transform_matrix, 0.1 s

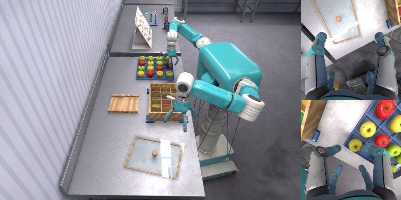R 290 -309 150, 1 1 -100, -42 -91 -1, 61, tips 0 -37 123, 37 0 123, 0 37 123, -38 0 123. L 468 383 296, 0 0 -100, -1 -100 0, 126, tips 0 73 123, 73 0 123, 0 -73 123, -73 0 123. Base. Camera 774 1054 1067, -17 -72 -67, -97 24 0
right matrix: 0.908 -0.419 0.008 0.290 -0.419 -0.908 0.012 -0.309 0.002 -0.014 -1.000 0.150; gripper: 0.061; thumb: 0.000 -0.037 0.123; index: 0.037 0.000 0.123; middle: 0.000 0.037 0.123; ring: -0.038 0.000 0.123
left matrix: 1.000 -0.010 0.004 0.468 -0.010 -1.000 -0.001 0.383 0.004 0.001 -1.000 0.296; gripper: 0.126; thumb: 0.000 0.073 0.123; index: 0.073 0.000 0.123; middle: 0.000 -0.073 0.123; ring: -0.073 0.000 0.123
base: 0.000 0.000 0.000

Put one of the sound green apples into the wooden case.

right matrix: 0.908 -0.419 0.008 0.292 -0.419 -0.908 0.011 -0.308 0.003 -0.013 -1.000 0.150; thumb: 0.000 -0.038 0.123; index: 0.038 0.000 0.123; middle: 0.000 0.038 0.123
left matrix: 1.000 -0.009 0.005 0.468 -0.009 -1.000 -0.003 0.385 0.005 0.002 -1.000 0.295
base: 0.000 0.002 -0.034
